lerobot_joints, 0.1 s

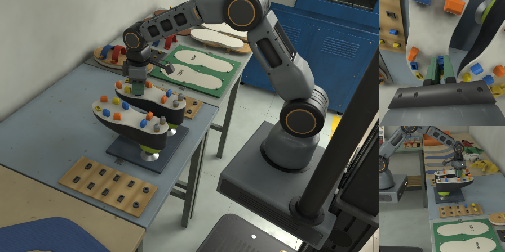R joints -10 36 89 0 55 -26, 561 89 170, -1 0 -100, -59 81 1, 11. Torso joints 546. Base. Camera -41 811 830, 36 -67 -65, -83 -55 10
{"j1.pos": -10.0, "j2.pos": 36.1, "j3.pos": 88.9, "j4.pos": 0.2, "j5.pos": 55.4, "j6.pos": -26.0, "grip.pos": 12, "t1.pos": 546.1, "forward.pos": 0.0, "left.pos": 0.0, "turn_left.pos": 0.0}

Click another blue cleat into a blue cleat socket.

{"j1.pos": -10.0, "j2.pos": 37.4, "j3.pos": 88.9, "j4.pos": 0.2, "j5.pos": 54.3, "j6.pos": -26.1, "grip.pos": 0, "t1.pos": 546.0, "forward.pos": 0.0, "left.pos": 0.0, "turn_left.pos": 0.0}
